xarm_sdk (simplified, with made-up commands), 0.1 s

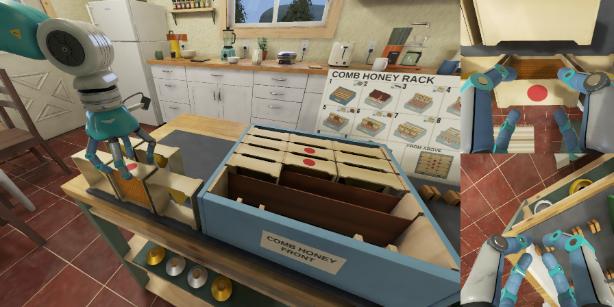R 316 -424 213, 2 -2 -100, 92 38 1, 22, tips 0 -18 123, 18 0 123, 0 18 123, -18 0 123. L 310 377 131, -1 -1 -100, 78 -63 0, 68, tips 0 41 123, 41 0 123, 0 -41 123, -41 0 123. Base. Head 28 34. Camera 154 42 359, 73 39 -56, 48 -88 0
right.set_servo_cartesian([316.2, -423.7, 212.9, 179.5, 1.4, 112.4])
right.set_gripper_position(150)
right.move_thumb(0.0, -17.7, 123.2)
right.move_index(18.0, 0.0, 122.9)
right.move_middle(0.0, 17.9, 123.2)
right.move_ring(-18.0, 0.0, 123.5)
left.set_servo_cartesian([310.1, 377.1, 130.6, 179.9, 0.8, 51.3])
left.set_gripper_position(460)
left.move_thumb(0.0, 40.7, 123.4)
left.move_index(40.8, 0.0, 123.4)
left.move_middle(0.0, -40.9, 123.4)
left.move_ring(-40.5, 0.0, 122.8)
base.move(0.0, 0.0, 0.0)
head.move(28.4, 34.3)

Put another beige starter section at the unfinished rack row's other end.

right.set_gripper_position(149)
right.move_thumb(0.0, -18.5, 122.8)
right.move_index(18.6, 0.0, 122.8)
right.move_middle(0.0, 17.8, 123.3)
left.set_servo_cartesian([309.8, 376.7, 123.4, 179.8, 0.7, 51.3])
left.set_gripper_position(462)
left.move_thumb(0.0, 41.0, 123.5)
left.move_index(41.2, 0.0, 123.5)
left.move_middle(0.0, -41.2, 123.4)
left.move_ring(-40.8, 0.0, 122.8)
base.move(0.3, 0.0, 0.0)
